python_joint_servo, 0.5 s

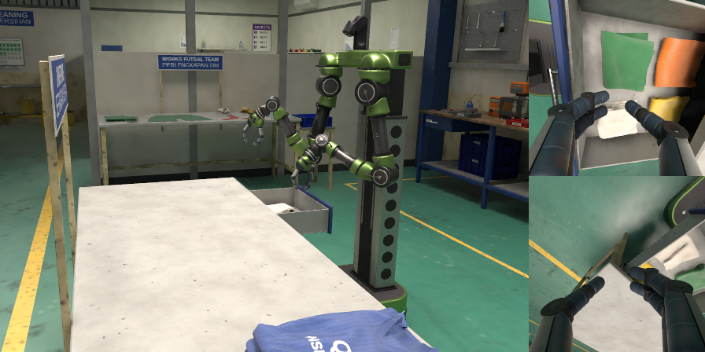R joints 15 6 143 -13 -98 -159, 474 -340 985, 24 0 -97, -74 64 -18, 34, tips 0 -26 146, 12 26 146, -12 25 147. L joints -56 -19 133 -40 -83 -130, 331 20 818, 17 0 -99, 99 0 17, 22, tips 0 20 145, 12 -19 146, -12 -20 147. Torso joints 546. Base. Camera 1264 2202 1441, -31 -92 -23, -95 32 1
right.servo_j([0.258, 0.108, 2.487, -0.234, -1.711, -2.780])
right.gripper.move(0.034)
right.move_thumb(0.000, -0.026, 0.146)
right.move_index(0.012, 0.026, 0.146)
right.move_middle(-0.012, 0.025, 0.147)
left.servo_j([-0.975, -0.329, 2.326, -0.697, -1.442, -2.276])
left.gripper.move(0.022)
left.move_thumb(0.000, 0.020, 0.145)
left.move_index(0.012, -0.019, 0.146)
left.move_middle(-0.012, -0.020, 0.147)
torso.move(0.546)
base.move(0.000, 0.000, 0.000)

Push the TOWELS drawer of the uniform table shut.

right.servo_j([0.253, 0.113, 2.475, -0.238, -1.706, -2.777])
right.move_middle(-0.012, 0.026, 0.147)
left.servo_j([-0.961, -0.325, 2.322, -0.688, -1.436, -2.286])
left.gripper.move(0.023)
left.move_thumb(0.000, 0.020, 0.146)
left.move_index(0.012, -0.019, 0.147)
base.move(-0.120, -0.001, -0.001)
